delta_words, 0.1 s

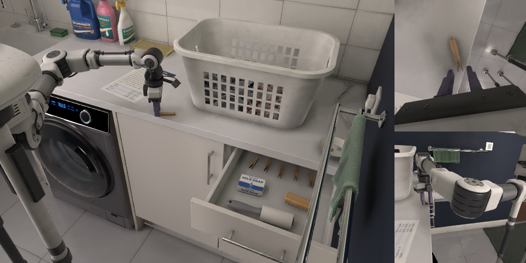R -162 737 1073, 0 100 0, 3 0 -100, 30. Camera 906, 0 62 79, 100 0 0

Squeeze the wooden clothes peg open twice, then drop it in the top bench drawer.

R down 6 tipaway 0
